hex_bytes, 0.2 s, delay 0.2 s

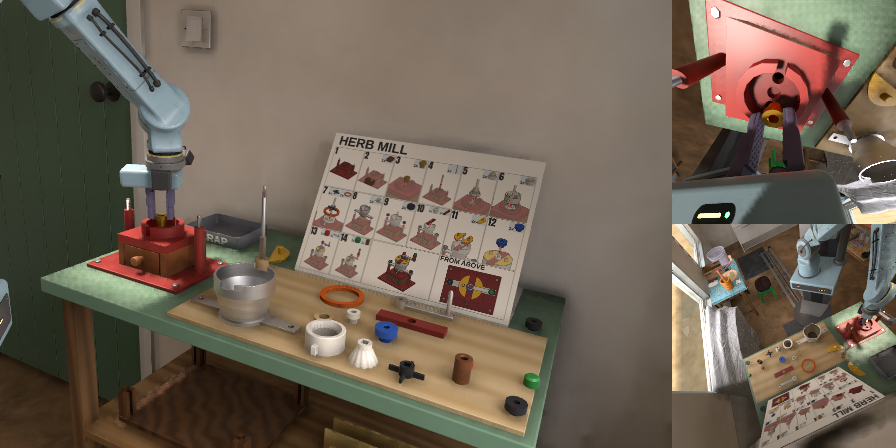R -298 315 993, -1 100 8, 100 0 7, 22. Base. Camera 429, 2 30 95, 100 -7 0

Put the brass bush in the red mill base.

82C7FC864802815800FFF800800800
